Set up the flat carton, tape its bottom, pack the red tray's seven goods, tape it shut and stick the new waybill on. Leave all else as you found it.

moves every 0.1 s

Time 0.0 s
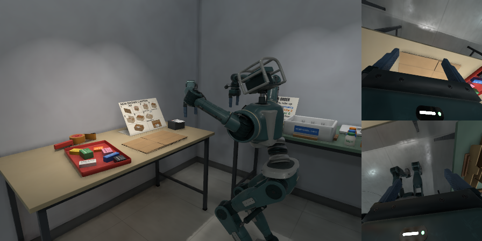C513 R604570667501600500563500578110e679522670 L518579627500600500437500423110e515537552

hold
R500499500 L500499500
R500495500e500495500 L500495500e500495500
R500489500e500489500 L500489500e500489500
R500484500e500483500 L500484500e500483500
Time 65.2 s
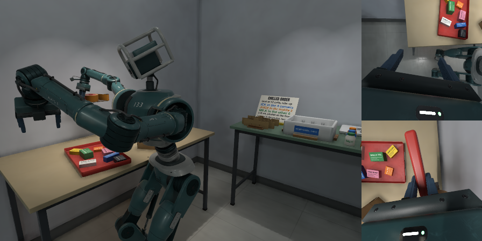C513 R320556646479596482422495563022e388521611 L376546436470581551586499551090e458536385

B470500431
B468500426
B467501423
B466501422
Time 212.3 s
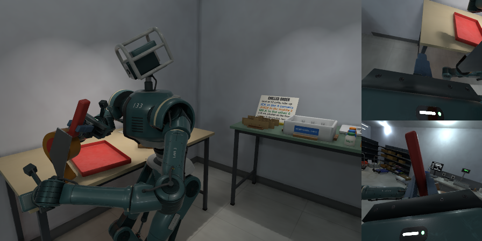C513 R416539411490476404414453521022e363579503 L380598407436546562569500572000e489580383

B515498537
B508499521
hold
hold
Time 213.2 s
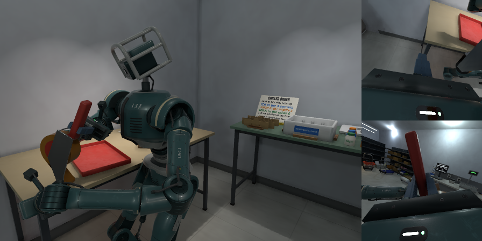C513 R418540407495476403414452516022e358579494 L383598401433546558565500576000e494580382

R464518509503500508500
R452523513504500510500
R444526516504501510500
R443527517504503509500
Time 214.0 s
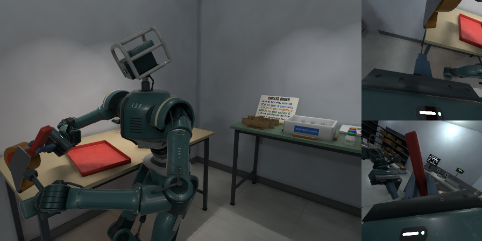C513 R374560420489485402427434518022e344575539 L383598401433546558565500576000e494580383

R439524517503513506500
R439523518502513507500
R439524519501514508500
R441524520501514508500
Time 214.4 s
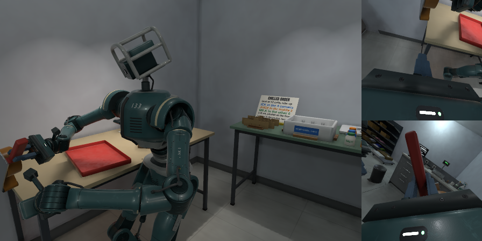C513 R348571428472486405438427529022e345575553 L383598401433546558565500576000e494580383

R442523522502513509500
R442523524503512510500
R444524526504511511500
R445524528506509511500
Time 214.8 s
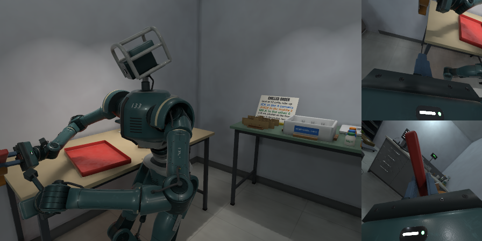C513 R324582438457485411455418536022e348575560 L383598401433546558565500576000e494580383

R448525529509507511500
R449525531512505510500
R450527533516503507500
R451526536518503504500
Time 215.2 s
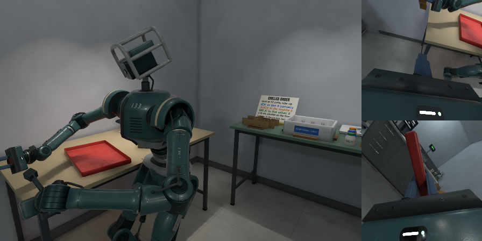C513 R302593451453494412467409524022e349572567 L383598401433546558565500576000e494580383

R453525540520504500500
R454523544521505497500
R456520548520507495500
R459517551519508493500
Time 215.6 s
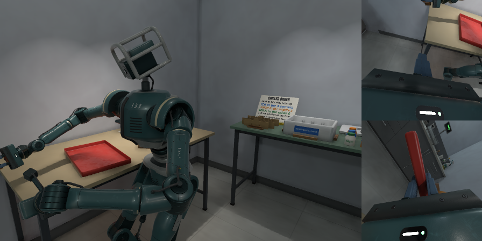C513 R283603469447521418463407500022e350565573 L383598401433546558565500576000e494580383

R468514547516507493500e499476509
R475510541512507494500e497473506
R478508540510508494500e497476505
R477509548511509492500e501481507
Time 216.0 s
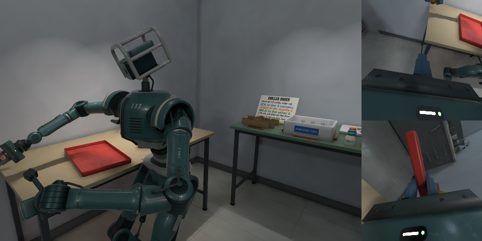C513 R272609487443542429452413487022e350555576 L383598401433546558565500576000e494580382

R476510558512511490500
R479509564512513488500
R483508566511513488500
R487508567509514487500
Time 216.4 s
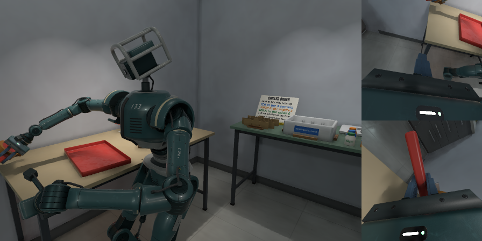C513 R264613513442562448434426485022e353551582 L383598401433546558565500576000e494580382

R493508568508514487500
R498507568507514486500
R503507567505514486500
R508507566504514486500
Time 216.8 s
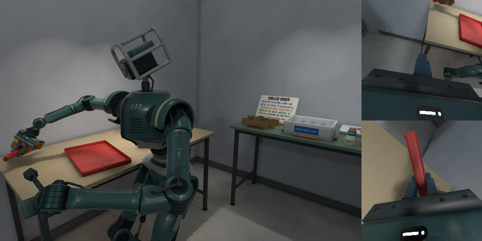C513 R263617542448578465418443495022e357549587 L383598401433546558565500576000e494580382

R512507566503514486500
R516505565502514486500
R520505563501514486500
R525504562500514486500
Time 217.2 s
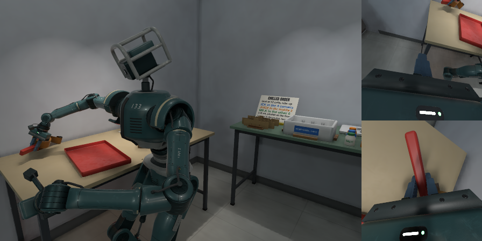C513 R269620569460588476408462513022e362547592 L383598401433546558565500576000e494580382

R528503561500514486500
R531500559499514486500
R534498556497513487500
R537497555497513488500e513498511 Le500499500
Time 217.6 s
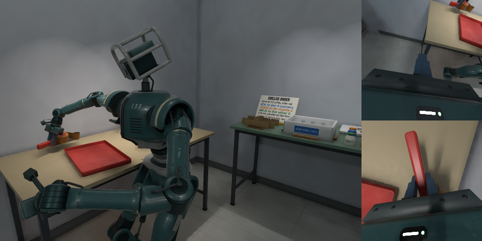C513 R283621594474594478408482534022e368544597 L383598401433546558565500576000e494580382

R538495552496513488500e513501510 Le499499500
R533499542497512490500e509503506 Le500499500
R525507531498508492500
R514517517499504496500
